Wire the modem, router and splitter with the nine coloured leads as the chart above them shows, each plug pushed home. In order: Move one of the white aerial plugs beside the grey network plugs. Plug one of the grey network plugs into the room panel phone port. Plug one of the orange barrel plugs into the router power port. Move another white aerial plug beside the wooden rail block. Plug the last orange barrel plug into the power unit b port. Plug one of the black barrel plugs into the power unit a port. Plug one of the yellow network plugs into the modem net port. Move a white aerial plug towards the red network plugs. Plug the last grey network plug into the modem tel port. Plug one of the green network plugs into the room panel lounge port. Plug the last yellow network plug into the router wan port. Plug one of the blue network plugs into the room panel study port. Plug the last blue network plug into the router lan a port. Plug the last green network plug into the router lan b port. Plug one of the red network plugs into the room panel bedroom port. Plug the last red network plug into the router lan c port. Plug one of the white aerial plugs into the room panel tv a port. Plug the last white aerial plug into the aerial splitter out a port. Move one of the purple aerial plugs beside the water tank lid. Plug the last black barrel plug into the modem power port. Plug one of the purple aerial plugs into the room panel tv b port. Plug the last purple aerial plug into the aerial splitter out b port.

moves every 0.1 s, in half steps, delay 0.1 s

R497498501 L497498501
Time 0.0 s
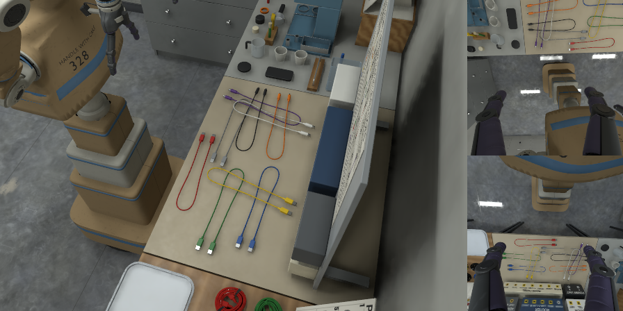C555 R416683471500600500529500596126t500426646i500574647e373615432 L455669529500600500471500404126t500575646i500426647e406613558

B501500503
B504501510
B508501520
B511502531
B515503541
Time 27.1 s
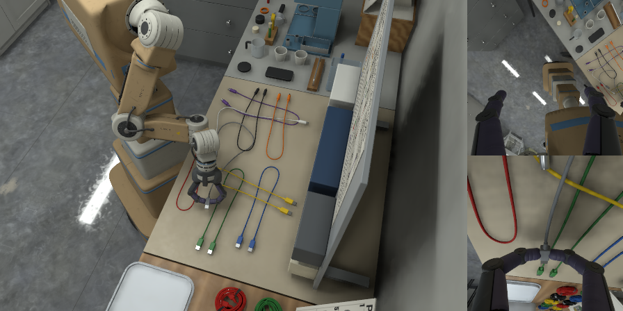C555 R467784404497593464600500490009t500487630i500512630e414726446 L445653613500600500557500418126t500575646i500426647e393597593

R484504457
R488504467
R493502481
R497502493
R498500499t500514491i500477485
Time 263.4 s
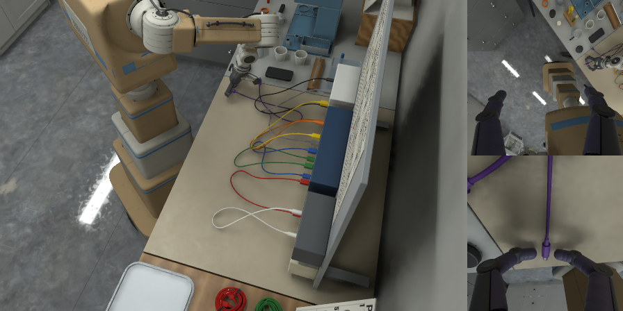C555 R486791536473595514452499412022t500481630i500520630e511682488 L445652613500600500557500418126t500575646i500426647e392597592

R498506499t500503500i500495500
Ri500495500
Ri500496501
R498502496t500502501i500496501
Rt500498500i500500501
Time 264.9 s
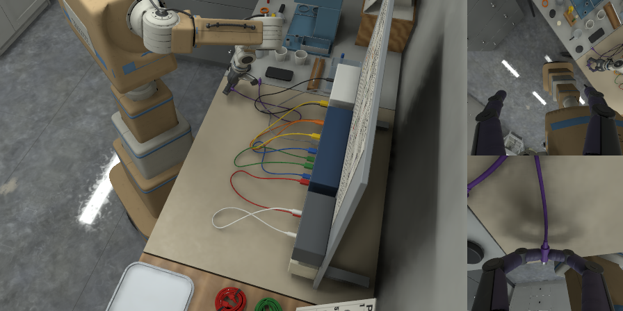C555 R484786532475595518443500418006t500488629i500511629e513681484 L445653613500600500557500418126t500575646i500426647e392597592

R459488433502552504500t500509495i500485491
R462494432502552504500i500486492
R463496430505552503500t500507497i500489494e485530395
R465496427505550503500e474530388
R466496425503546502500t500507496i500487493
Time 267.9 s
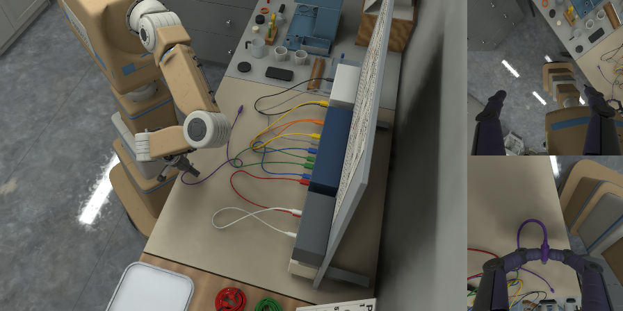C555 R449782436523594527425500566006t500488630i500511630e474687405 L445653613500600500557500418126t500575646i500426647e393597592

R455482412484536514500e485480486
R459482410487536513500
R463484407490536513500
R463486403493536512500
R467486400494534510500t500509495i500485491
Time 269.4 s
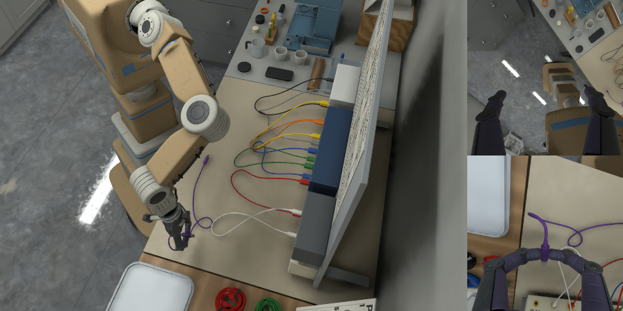C555 R458770371519598498513499599006t500488630i500511630e475673401 L445653613500600500557500418126t500575646i500426647e393597592

R604500491499518495500t500514490i500477483
R605506494499514497500t500511493i500480487
R605508494498510496500t500513491i500478484
R605510489498508496500t500515490i500476482
R603514485499506495500t500516489i500474480
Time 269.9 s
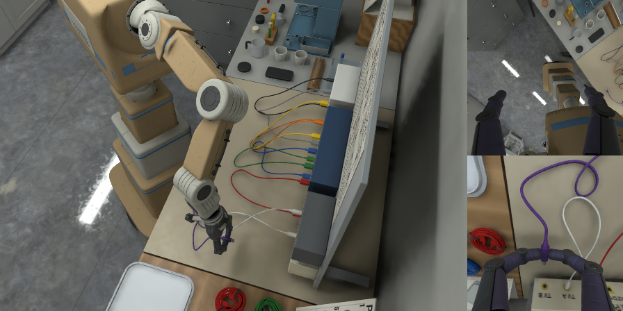C555 R487772368523597494527500596006t500488629i500510630e485664406 L445653613500600500557500418126t500575646i500426647e393597592

R601516480497504493500
R602520475497504493500
R593522475497502493500
R576524479497500493500
R560524483497500493500
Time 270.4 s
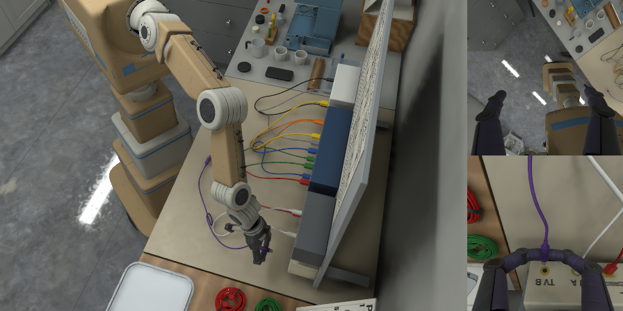C555 R514778362527596492530499595005t500488629i500510630e484669406 L445653613500600500557500418126t500575646i500426647e393597593

R532516489496502495500
R512506496
Rt500515490i500476482
R497498501t500512493i500480487
Rt500508496i500485491
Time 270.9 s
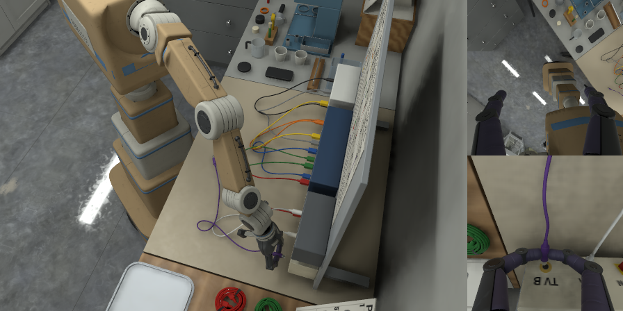C555 R521781360529595490531500595006t500488629i500510630e482676406 L445653613500600500557500418126t500575646i500426647e392597593

Rt500507496i500487492
hold
R496494502 L496504500
L496512500e495510501
Re509504501 L496520502e495520497
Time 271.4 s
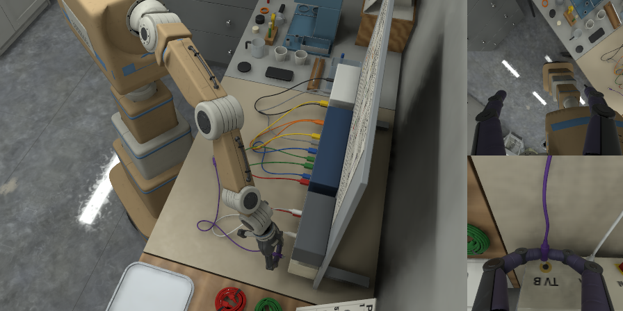C555 R521781360530595490531500595006t500488630i500510631e482676406 L445653613500600500557500418126t500575646i500426647e392597593

R497496501e509506501 L495526501e500528493
Re509506501 L496530500e500534496
Re512508503 L496534500e499538497
Re510508503 L497536501e499538497
Re509510505 L497536501e499536497
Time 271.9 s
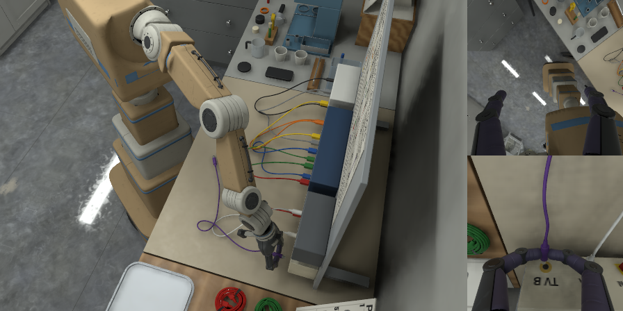C555 R521782360530595490531501595006t500488630i500510631e485676406 L445662613500600500557500418126t500575646i500426647e391604593

Re509510505 L496532500e499534497
Re506512506 L496526500e499530497
R497498501e503512502 L496520500e499522497
L495512501e501514498
Le503508499
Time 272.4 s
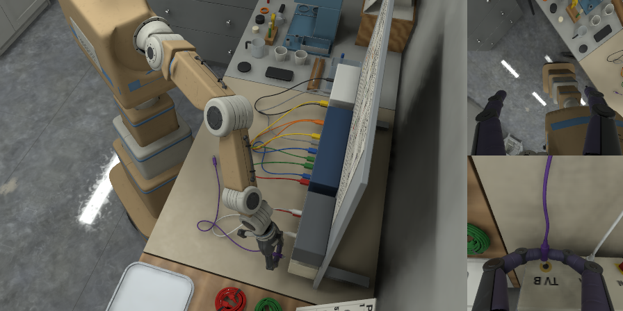C555 R521781360530595490531500595006t500488630i500510631e487678408 L445670613500600500557500418126t500575646i500426647e390612593

L497500501
hold
hold
hold
R506494501504496509500
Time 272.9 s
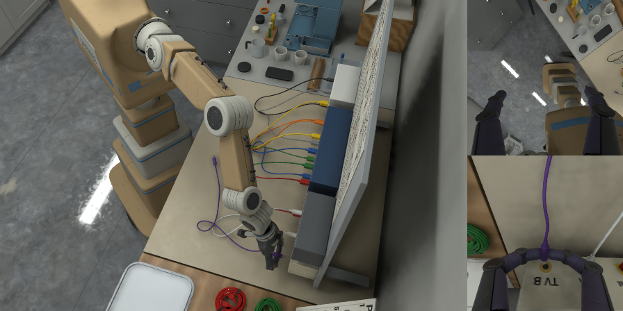C555 R521781360530595490531500595006t500488630i500510631e487678408 L445670613500600500557500418126t500575646i500426647e390613593

R515492502507492516500
R513494501
R504496500
R500496500499500502500
hold
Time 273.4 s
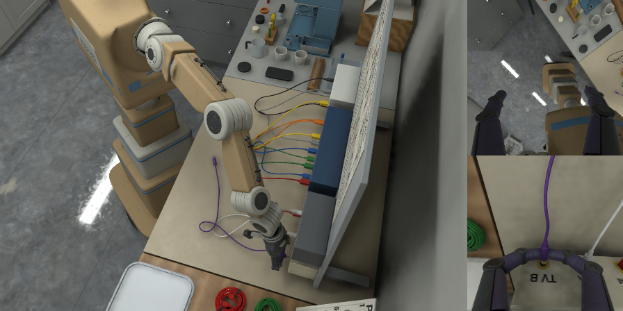C555 R524781360523597494527499596006t500488630i500510631e487680407 L445670613500600500557500418126t500575646i500426647e390613593

hold
hold
R498494499
R501494498
R503498499
R503500499
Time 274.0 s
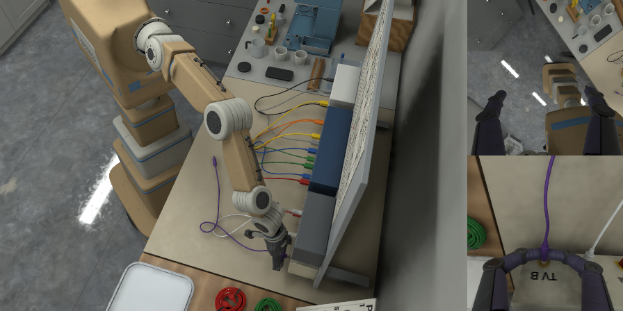C555 R524781360522597494527500596006t500488630i500510631e487680408 L445670613500600500557500418126t500575646i500426647e390613593

R504498498
R504496498
R505494499t500509495i500485491
R505494499t500511493i500483488
R505494499t500512492i500480486
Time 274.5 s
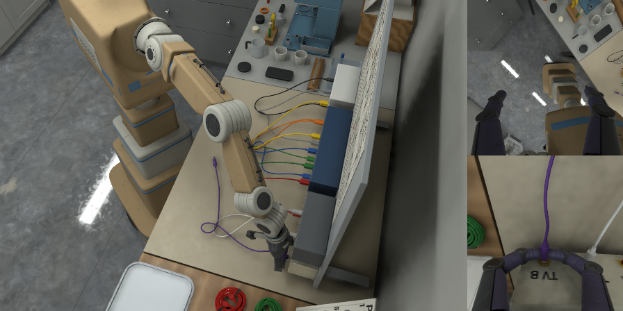C555 R525781359522597494527500596006t500488630i500511631e486682407 L445670613500600500557500418126t500575646i500426647e390613593

Rt500514491i500478484
Rt500515489i500476481
Rt500517488i500474479
R503494499
R508494498
R512494496
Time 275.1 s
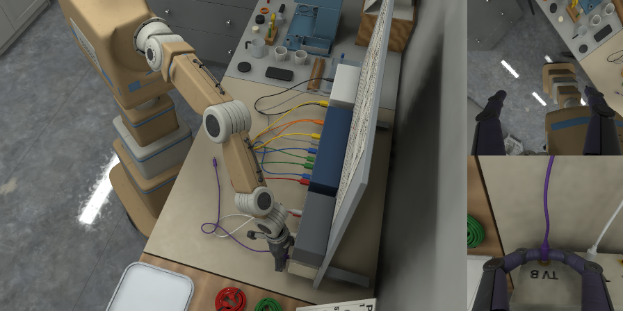C555 R526781359522597494528500596006t500488630i500511630e486682407 L445670613500600500557500418126t500575646i500426647e390613593

R515494495
R516494496499500497500
R518494494
R514494497
R514492497
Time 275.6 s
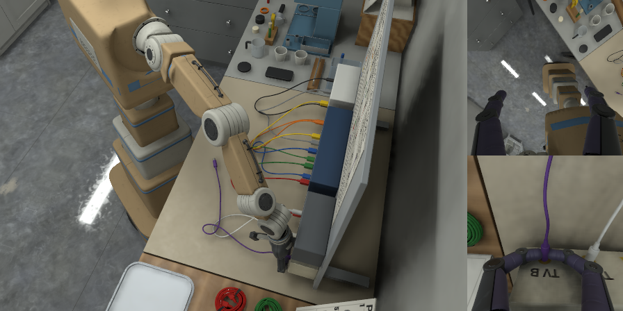C555 R527782359521598494528499596006t500488629i500511630e486685407 L445670613500600500557500418126t500575646i500426647e390613593

hold
hold
hold
R505494499
R500498500500500500500t500513492i500479486
R499498502502500501500t500505497i500492496
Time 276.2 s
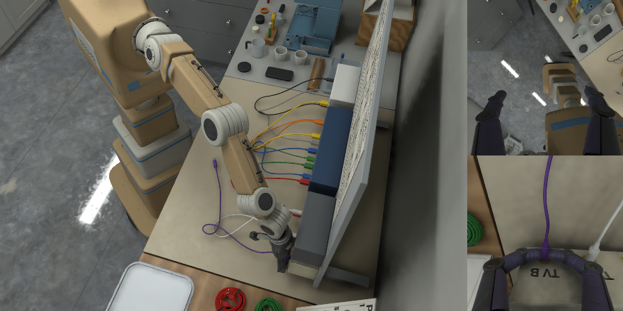C555 R527782359522597494528500596006t500488629i500511630e486685407 L445670613500600500557500418126t500575646i500426647e391613593

Rt500499500i500501500
Rt500497500i500503500 L495498501
Rt500495500i500505500
Rt500492501i500508500
hold
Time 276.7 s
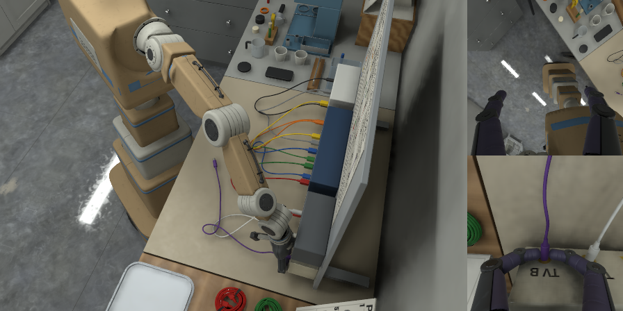C555 R528782359521598495528499596012t500485629i500514630e486685407 L445670613500600500557500418126t500575646i500426647e390613593

Rt500498500i500504500
Ri500501500
Rt500501500
R495494501
R489482503
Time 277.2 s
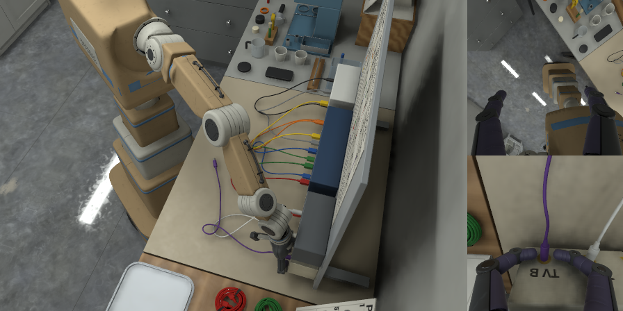C555 R528782359521598495528499596023t500480630i500520630e486685407 L445670613500600500557500418126t500575646i500426647e390613593

R482468506t500498500i500502500
R471452508498496499500
R459440513498492499500
R442424518500486500500
R426416525501480498500
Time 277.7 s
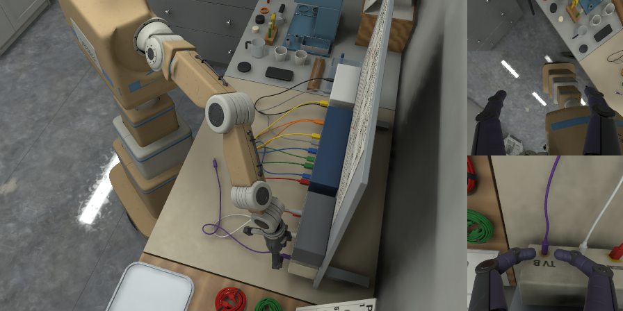C555 R522773360522597494525500597026t500478630i500521630e489674409 L445670613500600500557500418126t500575646i500426647e390613593

R411426530501472498500
R402446534503466499500
R395462537503462499500
R396476540503460499500e488494493
R400490549503456499500e480490488
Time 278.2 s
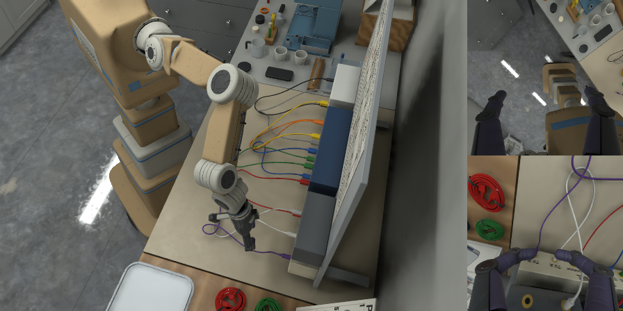C555 R500757368524597500500500600027t500478630i500522630e490661414 L445670613500600500557500418126t500575646i500426647e390613593

R404502561502454497500e474490484
R419514575503454495500e479500485
R434524586506456494500
R451534596507460493500
R465540600506462490500
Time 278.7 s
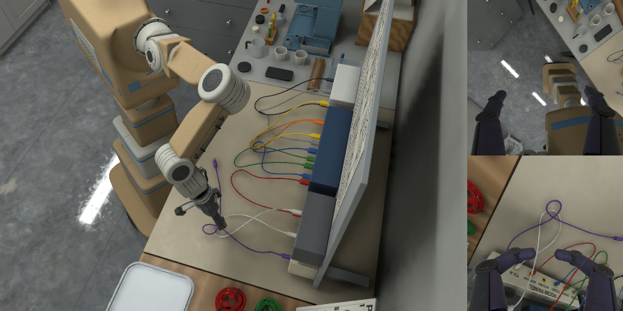C555 R477758385526596511461500592027t500478630i500522630e486660411 L444670613500600500557500418126t500575646i500426647e390614593

R476542605508460491500
R483540605506458494500
R487536602505454496500
R490530597504450498500
R494526595502446501500
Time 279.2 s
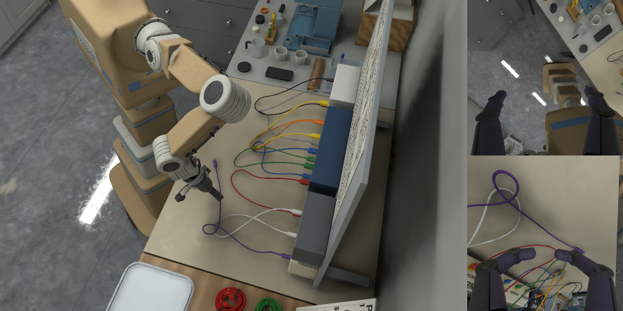C555 R472769412526593525430501572027t500478630i500522630e486666409 L445670613500600500557500418126t500575646i500426647e390614593

R498520588499442502500
R500514580498440503500
R501512575495438504500
R501512571493438503500
R501516568492438502500
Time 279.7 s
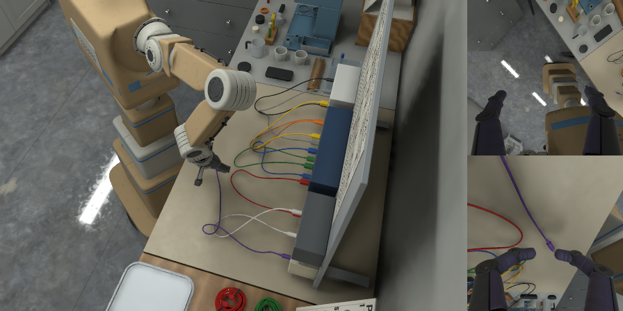C555 R471776436509594533404500526027t500478630i500522630e489661413 L445670613500600500557500418126t500575646i500426647e390613593

R500524549495446501500
R500528531500458500500
R500520512500476500500
R498508503500490500500
hold
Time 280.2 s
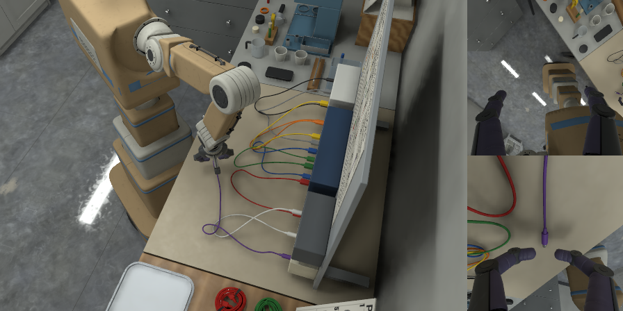C555 R471782447495595531401500484027t500478630i500522630e491663414 L445670613500600500557500418126t500575646i500426647e390613593

R497498501
hold
hold
R498516503
R499534506500502500500
R499536506
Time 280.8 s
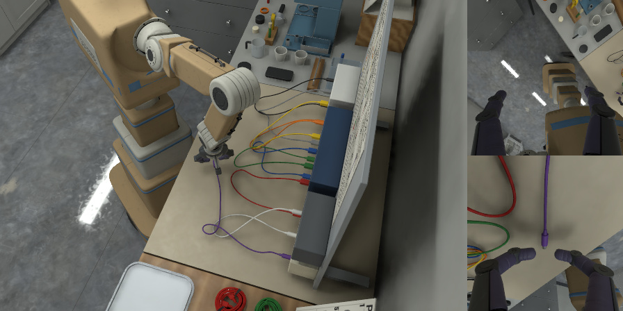C555 R471784448495595531402500483027t500478630i500522630e491665413 L445670613500600500557500418126t500575646i500426647e390613593

R498532503t500506500i500495500
R499522502
R499516502t500505500i500495500
R497508501t500503500i500495500
Rt500501501i500496501
